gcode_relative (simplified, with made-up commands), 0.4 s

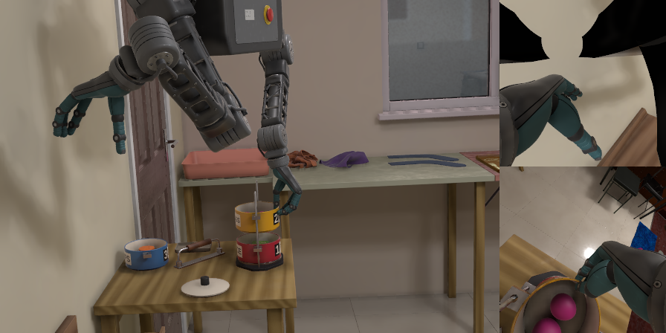R 7 -297 157, 40 17 -90, -83 -34 -44, 0, tips 16 39 124, 22 53 126, 4 53 124, -12 46 121. L 2 541 507, 27 -1 -96, -96 0 -27, 96, tips 15 12 123, 21 -106 124, 4 -106 125, -12 -107 122. Base. Camera -773 1516 671, 42 -89 -19, -90 -42 -6

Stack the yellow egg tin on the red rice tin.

T1 G91 G1 X0.7 Y0.0 Z-31.7 A-0.1 B0.0 C0.5 S0.0
